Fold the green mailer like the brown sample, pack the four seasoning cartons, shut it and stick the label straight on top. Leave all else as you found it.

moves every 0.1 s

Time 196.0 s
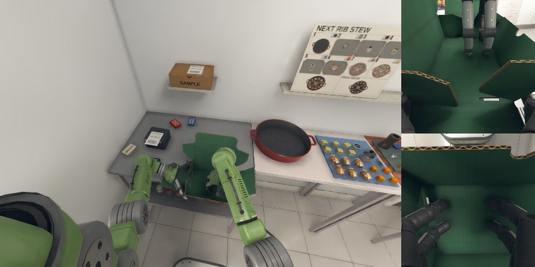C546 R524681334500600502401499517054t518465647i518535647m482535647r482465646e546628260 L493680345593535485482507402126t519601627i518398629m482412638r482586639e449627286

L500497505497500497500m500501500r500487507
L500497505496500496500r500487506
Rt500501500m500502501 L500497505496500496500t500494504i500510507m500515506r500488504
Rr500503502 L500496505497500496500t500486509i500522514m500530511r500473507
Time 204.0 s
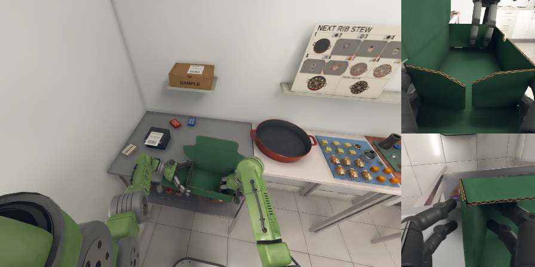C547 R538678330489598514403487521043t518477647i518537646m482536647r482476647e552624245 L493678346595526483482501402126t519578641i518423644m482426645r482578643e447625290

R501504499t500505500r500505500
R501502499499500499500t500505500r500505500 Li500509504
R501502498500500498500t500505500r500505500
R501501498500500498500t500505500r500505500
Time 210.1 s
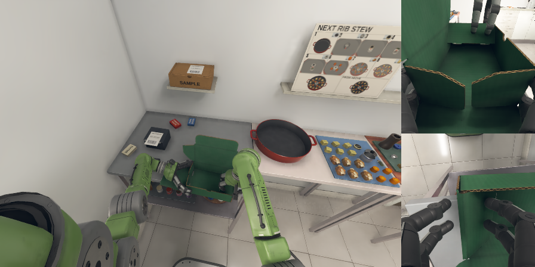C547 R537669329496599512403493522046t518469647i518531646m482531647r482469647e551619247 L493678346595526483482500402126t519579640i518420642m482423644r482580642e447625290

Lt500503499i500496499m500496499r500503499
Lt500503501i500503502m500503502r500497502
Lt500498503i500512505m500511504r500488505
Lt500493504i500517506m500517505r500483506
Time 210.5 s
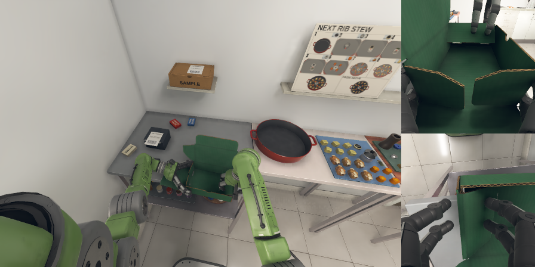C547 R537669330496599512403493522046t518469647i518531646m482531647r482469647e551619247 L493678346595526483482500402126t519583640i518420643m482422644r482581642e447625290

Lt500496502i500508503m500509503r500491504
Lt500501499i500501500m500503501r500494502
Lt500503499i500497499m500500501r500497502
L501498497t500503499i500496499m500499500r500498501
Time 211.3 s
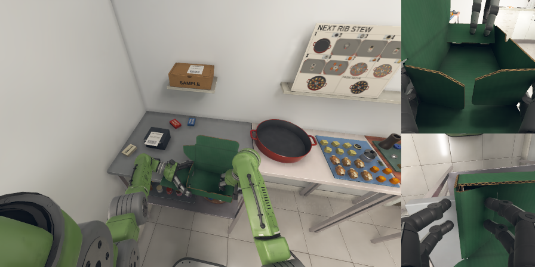C547 R537669330495599512403493522047t518469647i518531646m482531647r482469647e551619247 L493677345595526483482500402126t519586639i518418642m482421644r482583642e448625289

Lm500499499r500501499
Rt500503500m500498500r500502500 Li500499500r500499500
R500500501505500497500t500505500m500495500r500505500 Lt500499501m500497498
R500500503511499492500t500505500m500495500 Lt500496503i500502501m500504502r500496502
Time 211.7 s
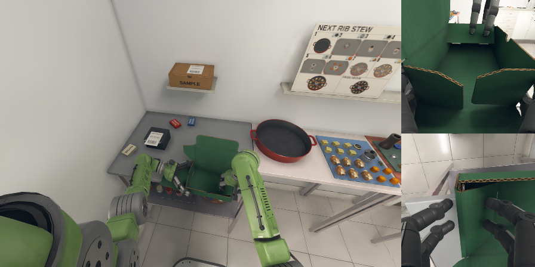C547 R537669330498599516402495521043t518472647i518531646m482528647r482472647e551620246 L493677345595526483482500402126t519586639i518416641m482419642r482582641e447625289

R500499506518498487500t500505500m500495500r500505500 Lt500494504i500508503m500508504r500492504
R501498508523497482500t500505500m500495500r500505500 Lt500495503m500509504
R501499509526497480500t500505500m500495500r500505500 Lt500495503i500508504m500509504r500492504
R501499510527497480500t500505500m500495500r500505500 Lt500496502i500508504m500509504r500491504
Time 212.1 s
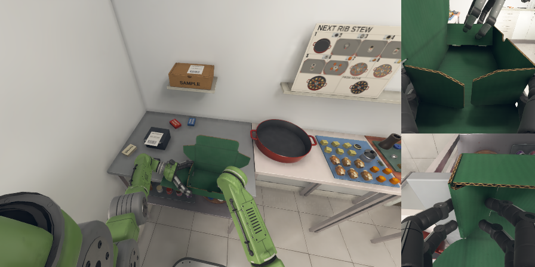C547 R538668335520586546403513519038t518478647i518531646m482523647r482476647e552626236 L493677345595526483482500402126t519581642i518420643m482422644r482579644e448625289

R501499510527497481500t500501500m500495500r500500499 Li500507503
R501499510525497483500t500499500m500495500r500498500 Lt500500499i500504502m500506503r500495502
R501500507518498488500m500495500 Lt500503498i500502501m500505502r500497501
R501500503509499493500m500495500 Li500501500m500503501r500499500
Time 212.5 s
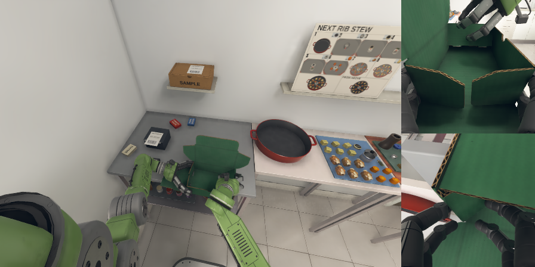C547 R538667339534564570406526521038t519477647i518531646m482517647r482476647e555631229 L493677345595526483483500402126t519581641i518420643m482422644r482579643e447625289

R501501500m500495500 Li500499499m500502500r500499500
R501501499501500499500m500495500 Lm500501500r500499500
R501501499501500500500m500495500 Lt500501500i500498499m500501500r500501500
R501501499m500495500 Lm500500501
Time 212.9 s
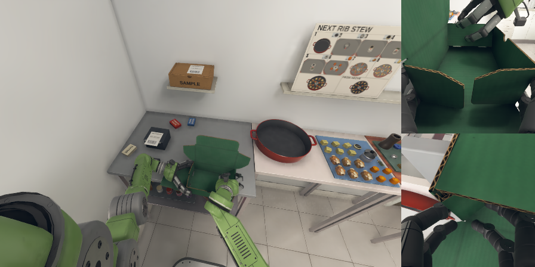C547 R539668339534562571406527522038t519477647i518531646m482512647r482475647e556632228 L493677345595526483482500402126t519584640i518419641m482421643r482581642e448625289

Rm500494500
Rm500494500 Lr500499500
Rt500501500m500497500r500501500
Rt500507498i500491499m500492496r500510498 Li500499500m500502500
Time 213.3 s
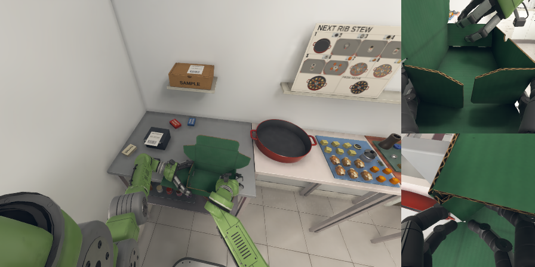C547 R539668339534562571406527522038t519477647i518531646m482506647r482476647e556632228 L493677345595526483482500402126t519584640i518418641m482419643r482580642e448625289

Rm500494496 Lr500501500
Rt500508498i500490498m500493496r500510497 Lm500501500
Rt500508498i500491498m500494498r500507498 Lt500498501i500502501m500503501r500499501
Rt500509497i500492498m500494498r500506498 Lm500503502r500497501
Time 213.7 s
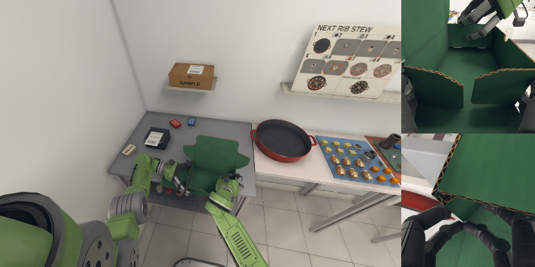C547 R539668339534562571406527522026t519482646i518523645m482499643r482486644e556632228 L493677345595526482482500402126t519584640i518417641m482420643r482581643e447625290

Rt500510497i500492498m500493497r500507498
Rt500511496i500492498m500492496r500509497 Lr500499501
Rt500512496i500491498m500491496r500510497 Lm500504502
Rt500513496i500491498m500489495r500511496 Lr500499500
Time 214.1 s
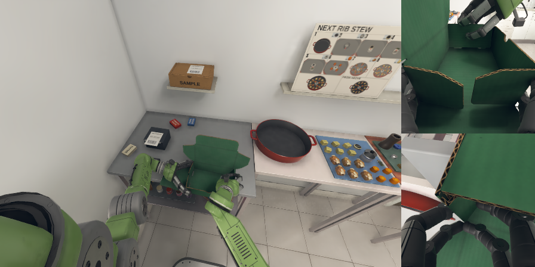C547 R539668339534562571406528522018t519485646i518519644m482498643r482487645e556632228 L492677345595526482482500402126t519584640i518417641m482420643r482581643e447625290

Rt500514495i500491497m500488494r500513495 Li500501500m500503501
Rt500514495i500490497m500486493r500515494 Li500499500r500499500
Rt500515494i500489496m500484492r500517493 Lm500502501
Ri500488496m500483491r500518493 Lt500497502i500502501m500504502r500499501
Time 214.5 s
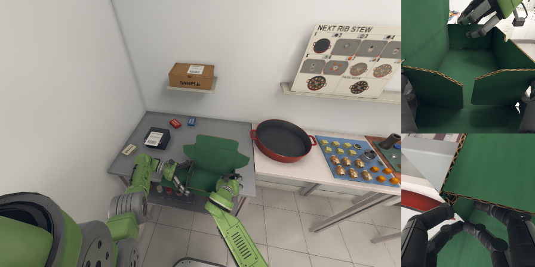C547 R539668339535562571406528521013t519486646i518515644m482498644r482487645e556632228 L492677346595526483482500402126t519584640i518416641m482420643r482581642e447625290

Rt500516493i500489496m500482490r500519492 Lt500496502i500505503m500506503r500497502
Rt500518492i500489496m500481488r500520491 Li500505502m500506502r500498501
Rt500519491i500489496m500480487r500521490 Lt500498501i500502501m500504502
Rt500519490i500489495m500479486r500522489 Li500501500m500502501r500499500
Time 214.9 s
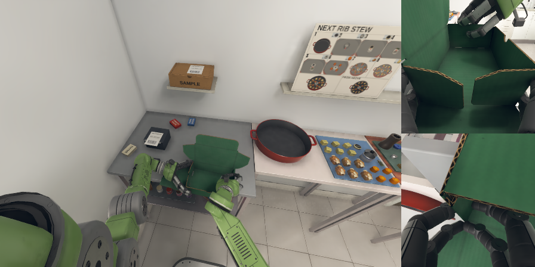C547 R539668339535561571406528521009t519487646i518512644m482498644r482488645e556632228 L492677346595526483482500402126t519584641i518418641m482421643r482581643e447625290

Rt500520490i500488495m500477485r500523488 Lm500503501
Rt500521489i500488494m500476484r500524487 Lt500498501m500504502
Ri500487494r500525487 Li500502501m500505502r500498501
Rt499522488i500487494m500474483r500526486 Lt500496502i500503502m500506503r500497502
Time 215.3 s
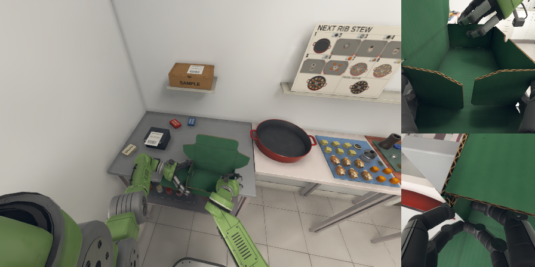C547 R539668339535561571406528521007t519487646i518510643m482498644r482488645e556632228 L492677346595526482482500402126t518584640i518417641m482420643r482581642e447625290

Rt499523487i500486493m500473481r500527485 Li500504502m500507503r500496502
hold
Ri500488494 Li500503501m500506502r500497501
Rt500522488i500489494 Lt500497501i500502501m500505502r500498501
R498501499t500521489 Li500501501r500499501
R499502499i500490495m500474482 Lt500497502i500502502m500506503r500497502
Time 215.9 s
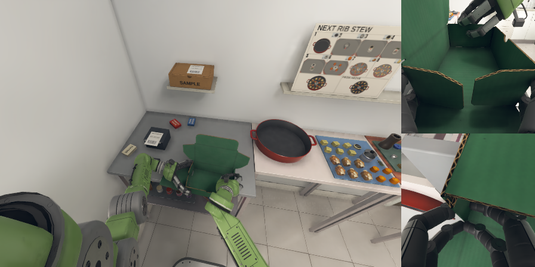C547 R539668339535561571406528521005t519487645i518509643m482498644r482488645e556632228 L492677346595526482482500402126t518583641i518417641m482421643r482581643e447625290

R499505499t500522488 Lt500496502i500505502m500508503r500495502
R499508500
R499510500t500521488i500491495 Lt501497502i500503501m500506503r500497501
R499510500t500521489 Lt501498501i500501500m500505502r500499500
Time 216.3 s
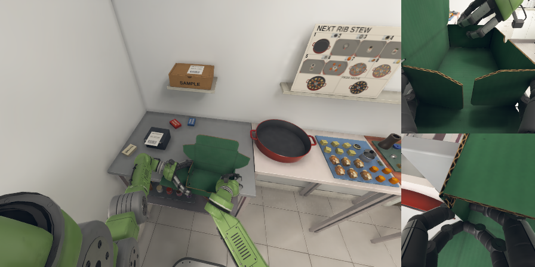C546 R539669340535560572407528521005t519487645i518508642m482498644r482488645e556632229 L492677346595526483482501402126t518583641i518418641m482420643r482580643e447625291

R499511500t500520490i500485491 Lt501497502i500503502m500509504r500497502
Lm500509504r500497501
Ri500486492r500526486
Li500502501m500507503r500498500
Lt500498501i500501501m500504502r500501500
R499511500t500517492i500491495m500478486r500523489 Lt500499501
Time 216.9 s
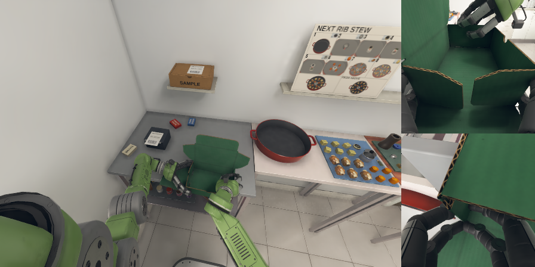C546 R539669340535560572407529522004t519487645i518507642m482498644r482487645e556632229 L492677346595526483482501402126t519583641i518417641m482420643r482580642e447625291

R499513500t500515493i500494496m500481488r500520490
R499515500t500514494i500496497m500483490r500518492 Li500501501m500503502
R499517500t500513495i500497498m500485491r500516493 Li500501500m500503501
R499520500t500512495i500498499m500486492r500516494 Lt500499500m500502501
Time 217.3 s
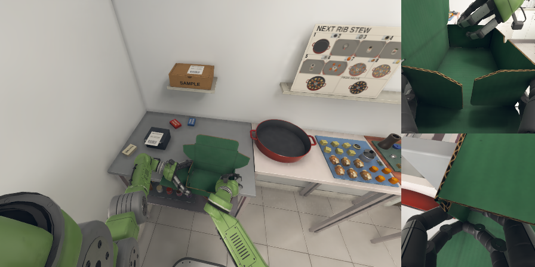C546 R539669341536559572407529522006t518486645i518507641m482497644r482486645e556633230 L492677346595526483482501402126t518584641i518416641m482419643r482581643e447625291

R499523500t500512496i500499500m500487493r500515494
R499523500
R500524500t501512496i500501500m500488494r500516494 Li500502502m500504502r500499501
R500522500m500489494r500516494 Lt501497502i500505503m500508504r500496502
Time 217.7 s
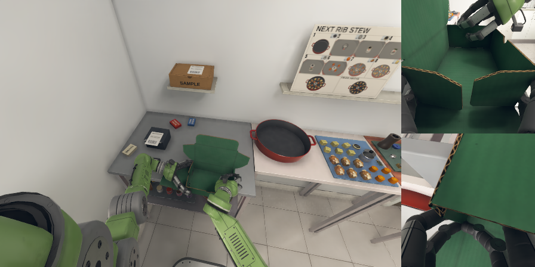C546 R539670341536559573407529523007t518484646i518507641m482496643r482484645e556633231 L492677347595526483482501402126t518584640i518415640m482419643r482581643e447625292

R501519500 Li500507504m500509504r500495502
R501514500m500490494 Li500506502m500508503r500496501
R501508499 Li500504501m500506502r500499500
R502504500i500501500r500516494 Lt500499501i500501501m500504502r500500499
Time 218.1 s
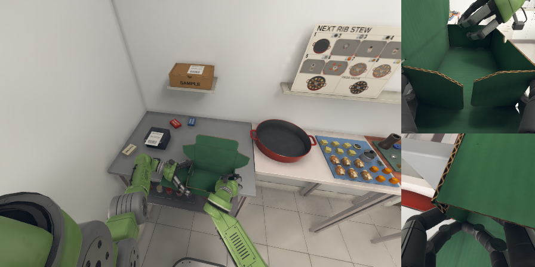C546 R539669340535560571407529522008t518485646i518508641m482497644r482485645e556632229 L492677346595525483482500402126t519584641i518418641m482421643r482580643e447625290

R501501500 Lt500499500
R501500500 Lt500497501i500502501m500505502r500497501
Lt500497501m500505502r500498501
Lt500498501i500503501m500504502
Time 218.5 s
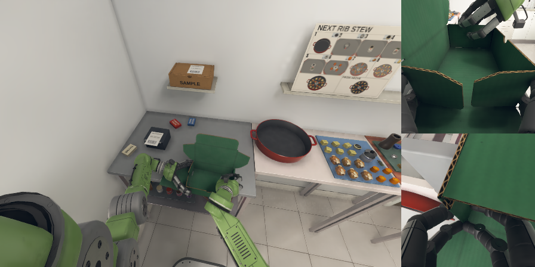C547 R539669340535562571406528521008t518486646i518510642m482498644r482486645e556632229 L492677346595525483482500402126t519583641i518417641m482421643r482580642e447625290

R500501499 Lt500497502i500505503m500506503r500496503
Lt500495503i500508504m500511504r500492504
Rt500508497m500491495r500510496
R499500499t500503499i500499500m500497498r500503499 Lt500497501i500505502m500508503r500495502
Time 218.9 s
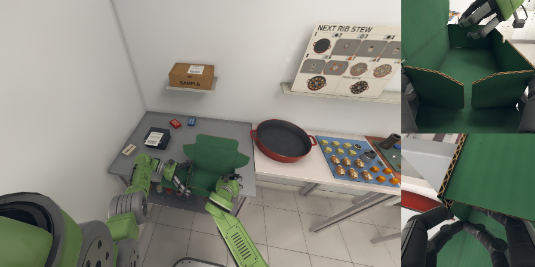C547 R539669339534562571406528521009t518486646i518511642m482498644r482486645e556632228 L492677346595525483482500402126t519581642i518419642m482423644r482580643e447625290

R499499499t500499500i500501500m500501500r500499500 Lt501500500i500502501m500504502r500497501
R500496500499500501500t500499500i500501500r500498500 Lt500501499i499500500m500502501r500498501
R500493500498501503500t500499499i500502500m500502500r500498500 Lt500502499i500499500m500501501r500499501
R501488500495502506500t500499499i500502500m500503500r500498500 Li500499500m500501501
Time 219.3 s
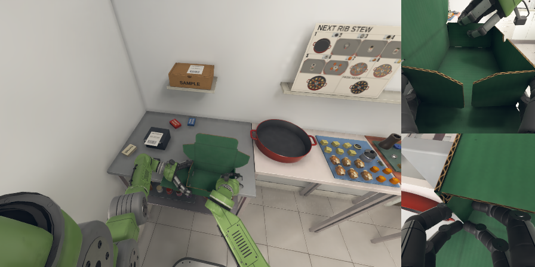C547 R539667339533564569406526522015t518482647i518513642m482500644r482484645e556632229 L493677345595525483482500402126t519583641i518417641m482421644r482581643e447625289

R502485500491503508500t500496499i500507501m500508500r500494500 Lm500501500r500499500
R501486499487503510500t500491500i500516503m500519502r500490501 Lm500501500r500499500
R500489499485503511500t500490500i500519504m500523502r500492501 Li500502501m500500499
R499491498483503511500t500492500i500517503m500519502 Lt500500501m500499500
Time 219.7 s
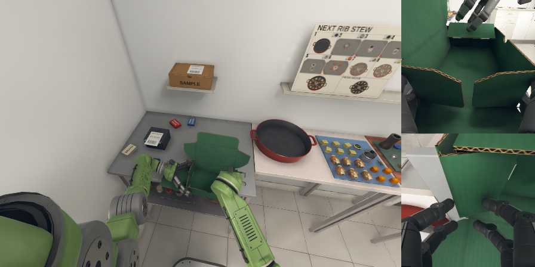C547 R539662339526580555404516522041t518472646i518529646m482518646r482475646e553628234 L493677345595525483482500402126t519584640i518415640m482421643r482582642e448625289

R499493497483503510500t500498500i500506502 Lt500498501i500506502m500502501r500495502
R498494497482502510500t500502500i500498500 Lt500496502i500508504m500506503r500492504
R498495497482502510500t500504500i500495500m500502500 Li500507503r500494503
R496496498482502510500i500495500 Lr500494503
